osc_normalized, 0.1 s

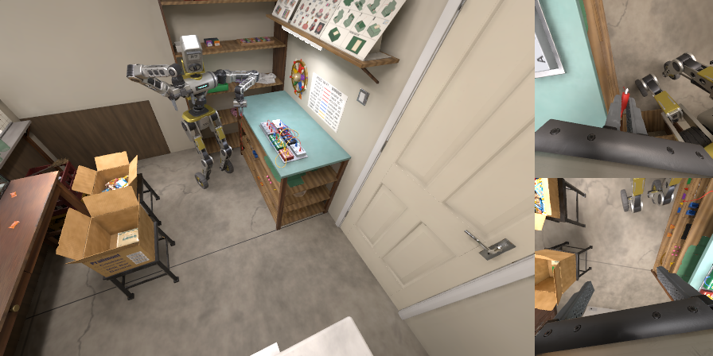R 370 -283 1219, 0 0 -100, 0 100 0, 110. L 282 225 921, 4 -3 -100, -71 -71 0, 11. Base. Camera 1604 -788 1882, -47 49 -73, 70 71 2

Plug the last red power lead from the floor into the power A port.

[0.000, 0.000, 0.000, 0.000, 0.000, 0.000, -1.00, 0.000, 0.000, 0.000, 0.000, 0.000, 0.000, 1.00, 0.000, 0.000, 0.000]
